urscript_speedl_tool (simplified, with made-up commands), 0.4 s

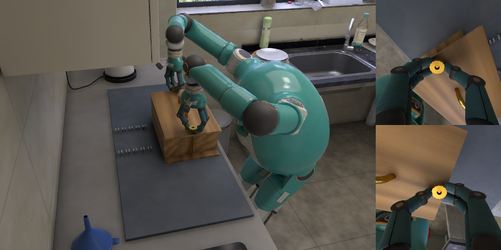R -41 677 1258, 0 100 -1, -55 1 83, 20, tips 0 -19 144, 12 19 146, -12 18 146. L 30 676 970, 0 100 -1, -93 0 38, 21, tips 0 19 145, 12 -20 146, -12 -19 146. Base. Camera 828, 1 57 82, 100 -2 0

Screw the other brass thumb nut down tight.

right: speedl(in_tool([0.006, 0.003, -0.001, 0.00, 0.01, 2.04]), a=5)
right: rq_move(245)
right: set_thumb([0.000, 0.008, -0.003])
right: set_index([0.000, -0.005, -0.003])
right: set_middle([0.000, -0.004, -0.001])
left: speedl(in_tool([-0.004, -0.002, 0.001, 0.00, 0.00, 2.04]), a=5)
left: rq_move(244)
left: set_thumb([0.000, -0.009, -0.005])
left: set_index([0.000, 0.009, -0.004])
left: set_middle([0.000, 0.010, -0.004])
set_base([0.000, 0.000, 0.000])
